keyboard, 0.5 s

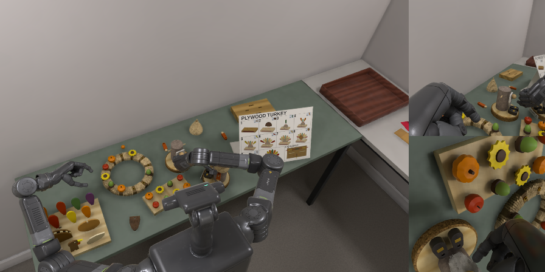R -6 1263 954, -7 50 86, -66 63 -42, 16, tips 15 25 124, 16 69 125, 7 44 74, -10 40 66, -21 39 60. L -381 1112 724, 76 65 7, -16 30 -94, 27, tips 15 -18 124, 15 -76 126, 6 -44 74, -10 -40 66, -22 -39 60. Base. Camera 1374, 6 75 66, 100 -7 0

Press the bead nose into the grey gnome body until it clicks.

R> r71 L> x1
